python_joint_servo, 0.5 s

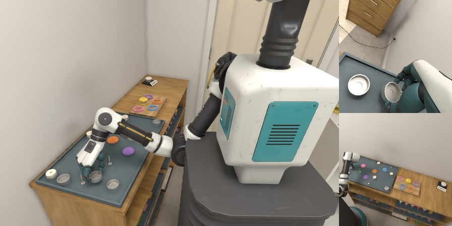R joints 22 -7 101 27 -99 -51, 489 -94 57, 1 2 -100, 47 88 2, 25, tips 15 19 125, 15 73 125, 6 44 71, -10 41 63, -21 39 57. Torso joints 358. Base. Camera 234 415 650, -3 -85 -52, -100 1 4
arm.servo_j([0.379, -0.119, 1.763, 0.467, -1.736, -0.894])
arm.gripper.move(0.025)
arm.move_thumb(0.015, 0.019, 0.125)
arm.move_index(0.015, 0.073, 0.125)
arm.move_middle(0.006, 0.044, 0.071)
arm.move_ring(-0.010, 0.041, 0.063)
arm.move_little(-0.021, 0.039, 0.057)
torso.move(0.358)
base.move(0.000, 0.000, 0.000)

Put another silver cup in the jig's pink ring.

arm.servo_j([0.302, 0.297, 1.961, 0.813, -1.686, -0.607])
arm.gripper.move(0.021)
arm.move_thumb(0.015, 0.021, 0.124)
arm.move_index(0.015, 0.071, 0.125)
arm.move_little(-0.021, 0.039, 0.058)
